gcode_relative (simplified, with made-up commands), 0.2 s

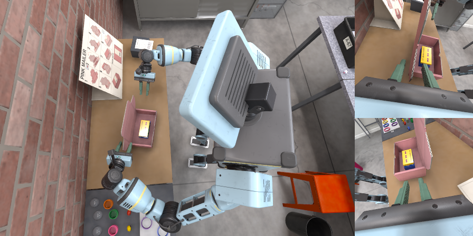R 501 -196 126, -1 78 -63, 100 1 0, 25. L 541 118 146, 2 -80 -61, -100 -2 0, 43. Base. Camera 309 223 1092, -2 -29 -96, -99 -12 6

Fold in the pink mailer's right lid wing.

T1 G91 G1 X42.7 Y2.9 Z0.3 A0.5 B0.2 C0.0 S25.2
T2 G91 G1 X1.1 Y-24.3 Z-2.6 A0.1 B0.3 C-0.1 S2.7
